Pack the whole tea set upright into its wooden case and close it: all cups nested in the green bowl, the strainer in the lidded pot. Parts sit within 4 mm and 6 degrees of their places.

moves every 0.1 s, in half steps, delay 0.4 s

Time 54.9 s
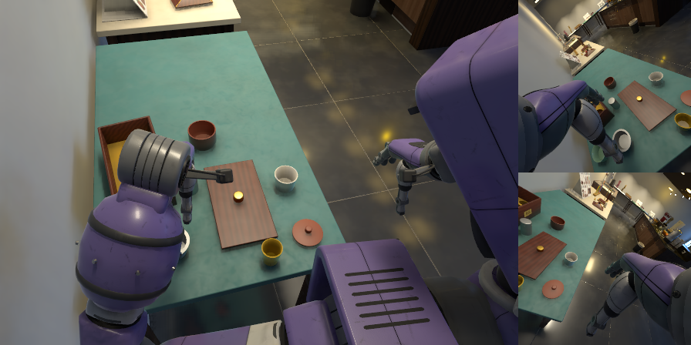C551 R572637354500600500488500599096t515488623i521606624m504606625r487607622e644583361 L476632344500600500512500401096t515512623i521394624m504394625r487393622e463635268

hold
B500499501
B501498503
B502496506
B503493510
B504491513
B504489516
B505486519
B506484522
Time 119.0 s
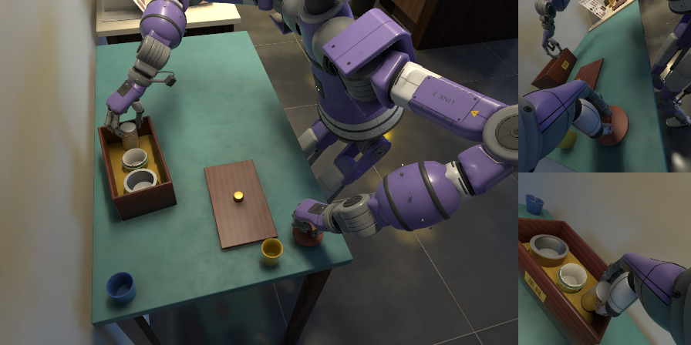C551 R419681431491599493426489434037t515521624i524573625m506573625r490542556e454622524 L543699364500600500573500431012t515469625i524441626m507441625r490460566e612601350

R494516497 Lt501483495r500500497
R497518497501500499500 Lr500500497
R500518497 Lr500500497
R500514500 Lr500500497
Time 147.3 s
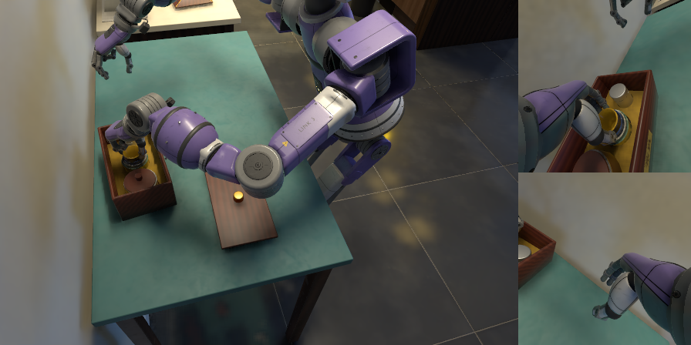C551 R402668478500600500407500463051t515513624i524580625m506580625r490540566e467613549 L424685413499600500592501460042t515482624i524425626m506425625r490457556e509642363

Lt500501500i500498500
Lt500501500i500498500m500498500
Lt500501500i500497500m500497500
Lt500505500i500494500m500493501r500501501
Li500495500m500492501r500501505
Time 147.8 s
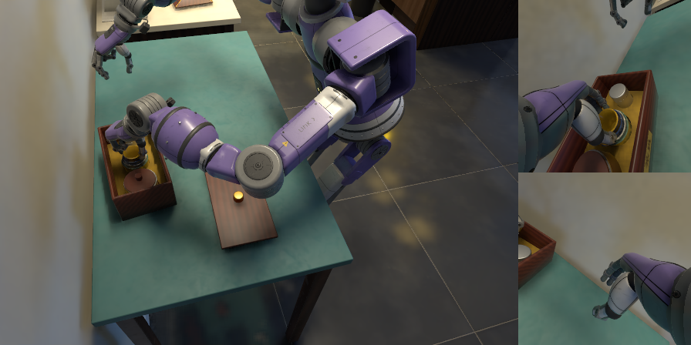C551 R402668478500600500407500463051t515513624i524580625m506580625r490540566e467613549 L424685413499600500592501460045t515485625i524424626m506424625r490457556e509642363

Lm500496501r500502506
Lt500501500r500501506
L500498500t500499500m500501500r500501504
L500484500t500499500r500500503
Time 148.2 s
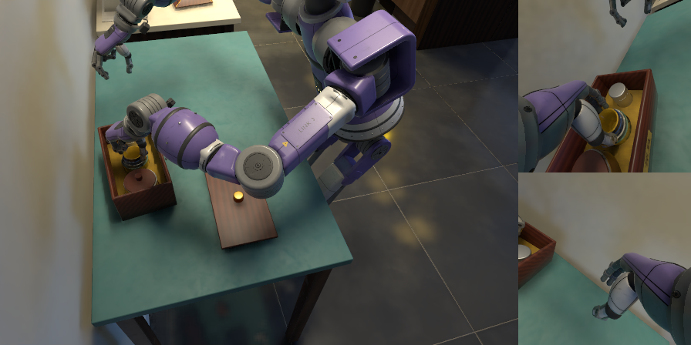C551 R402668478500600500407500463051t515513624i524580625m506580625r490540566e467613549 L424686413500600500592500460054t515488625i524419626m506419625r490458557e509642363

L501468499
L507454496500502500500
L520452492501504499500t500497500i500503500m500503500r500500501
L549458482501510499500t500495500i500505500m500505500
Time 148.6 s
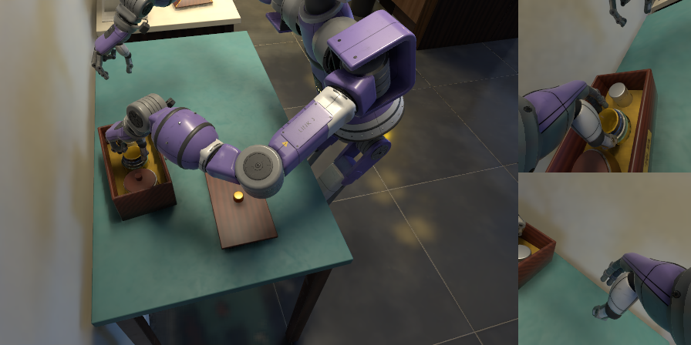C551 R402668478500600500407500463051t515513624i524580625m506580625r490540566e467613549 L424686413500600500592500460057t515489625i524417626m506417626r490460564e509642363

L578470472500514500500m500505500e552486444
L594484466499518499500t500496500i500505500m500506500
L601494465499520499500t500496500i500505500m500505500
L605500464500522497500t500496500
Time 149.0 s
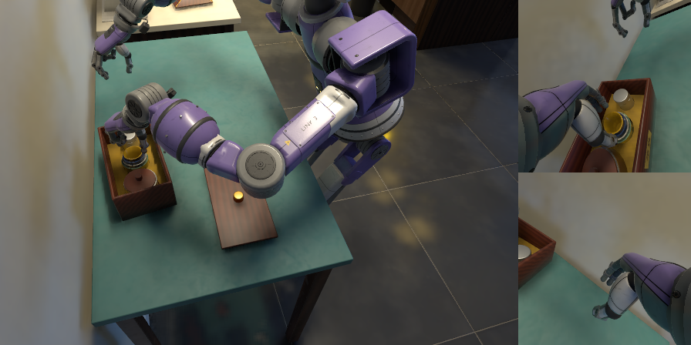C551 R402668478500600500407500463051t515513624i524580625m506580625r490540566e467613549 L427676412500600500591500458053t515487625i524419626m506419626r490460566e509639361

L606502462501522499500m500502499
L606504462501520499500t500491499i499505499m500505499r500500498
L602506463500520497500t500499500i500501500m500500499r499500500
L604508462500522497500m500499500r500500501
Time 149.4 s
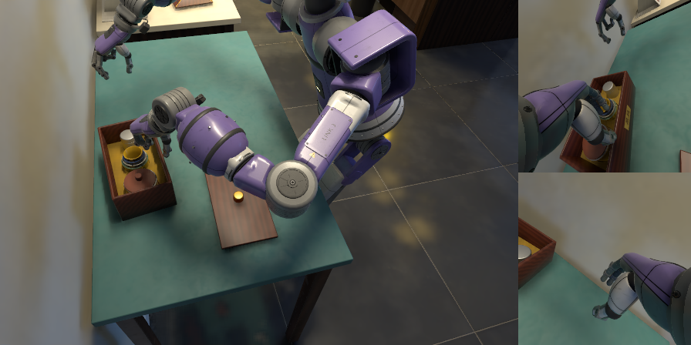C551 R402668478500600500407500463051t515513624i524580625m506580625r490540566e467613549 L447673405499600499585500447041t515482625i524425626m506426626r490460566e523637349

L602512463500522497500i500498500r500500501
L602518463500520497500
L601528465500520497500
L588540468501520499500
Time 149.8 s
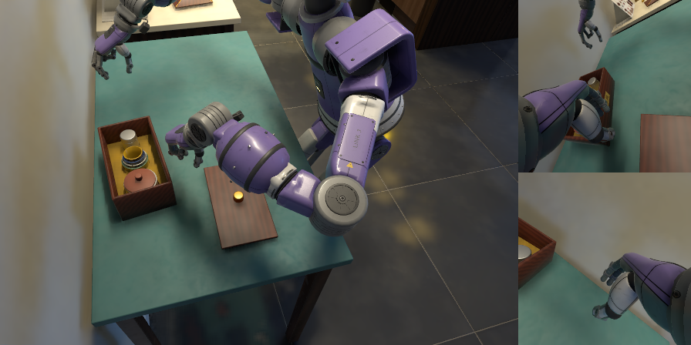C551 R402668478500600500407500463051t515513624i524580625m506580625r490540566e467613549 L468674397500600500576500435034t515477624i524428625m506428625r490460566e543636339

L569550475501516499500
L545550484500512497500
L522538494
L506522497
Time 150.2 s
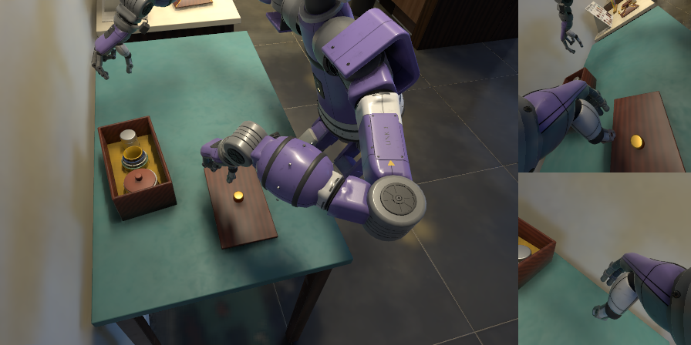C551 R402668478500600500407500463051t515513624i524580625m506580625r490540566e467613549 L491679389500600500564500423037t515480625i524427625m506427625r490460566e569628334

L501508499500500500500
L500502500
hold
L500502500
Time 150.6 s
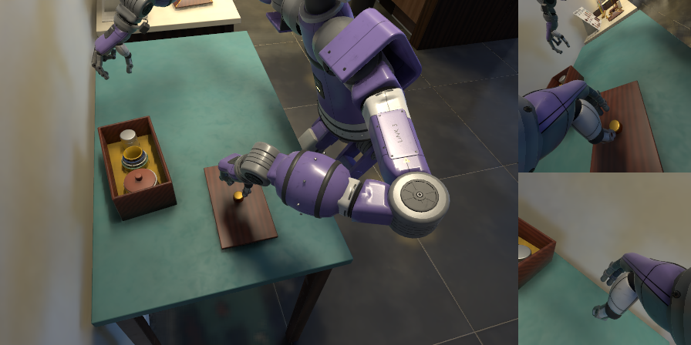C551 R402668478500600500407500463051t515513624i524580625m506580625r490540566e467613549 L497687387501600500560499420037t515480625i524427625m506427625r490460566e575627334

L500514500
L497528500501500501500
L497538500
L500542500e493508501
L500536500
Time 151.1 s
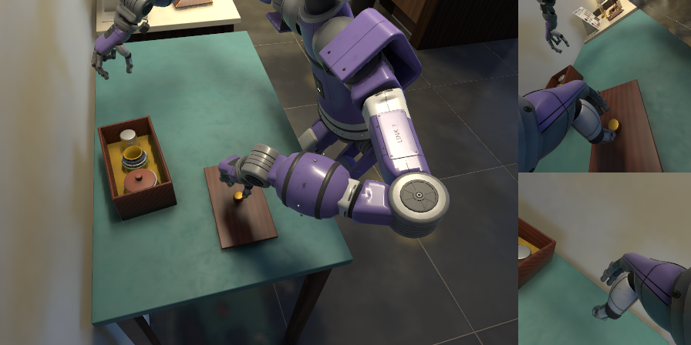C551 R402668478500600500407500463051t515513624i524580625m506580625r490540566e467613549 L497688387501600500560499420037t515480625i524427625m506427625r490460566e575627334

L500524500499500501500
L500514500
hold
L500500500
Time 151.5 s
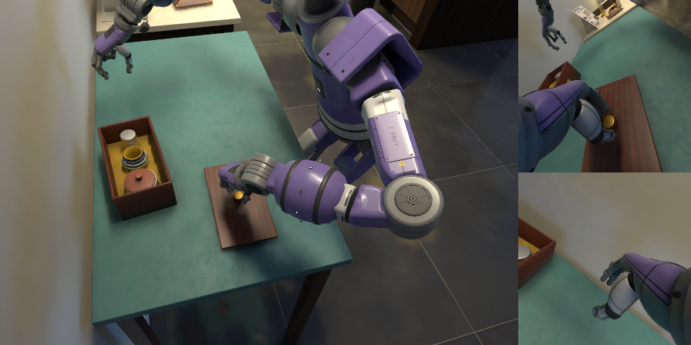C551 R402668478500600500407500463051t515513624i524580625m506580625r490540566e467613549 L497695387501600500560500420037t515480625i524427625m506427625r490460566e574629335

Lt500496500i500502500m500502500
Lt500494500i500504500m500504500
Lt500494500i500504500m500504500
Lt500495500i500504500m500504500
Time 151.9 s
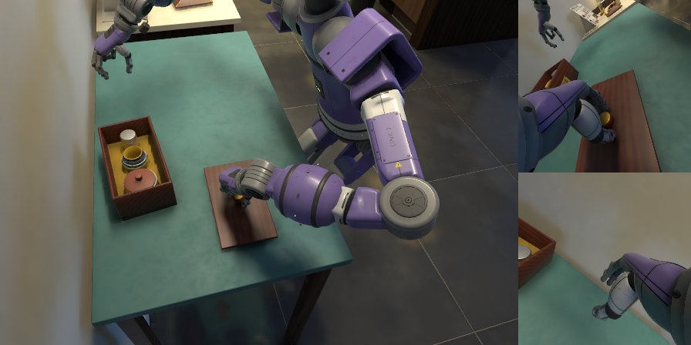C551 R402668478500600500407500463051t515513624i524580625m506580625r490540566e467613549 L497698387500600500560500420037t515480625i524427625m506427625r490460566e573630335

Lt500495500i500504500m500504500
Lt500495500i500504500m500504500
Lt500500499i500505500m500504500
Lt500496499i500502500m500501500
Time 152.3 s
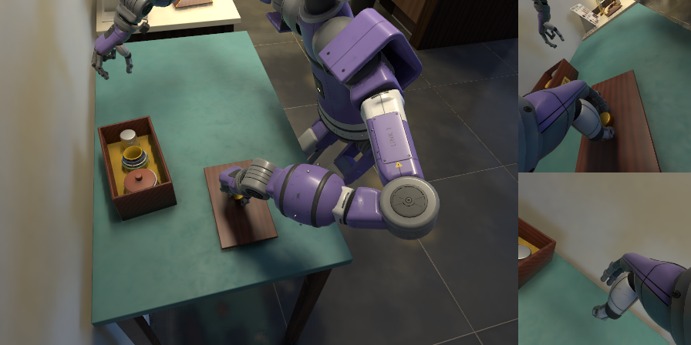C551 R402668478500600500407500463051t515513624i524580625m506580625r490540566e467613549 L497698387500600500560500420026t515473625i524431625m506432625r490460566e573630335

Lt501487496i499505498m500504498r500500497
Lt502479493i498508497m500508496
Lt502478493i498509497m499509496r500500497
Li499510497r500500497
Lr500500497
Lm500509497r500500497
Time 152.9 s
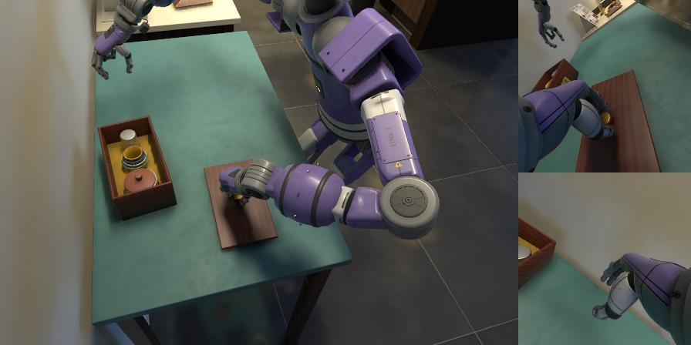C551 R402668478500600500407500463051t515513624i524580625m506580625r490540566e467613549 L497698387500600500560500420022t515471624i524434625m506434625r490460565e573630335

Lr500499497
hold
Lt501480493r500499497
L500496500
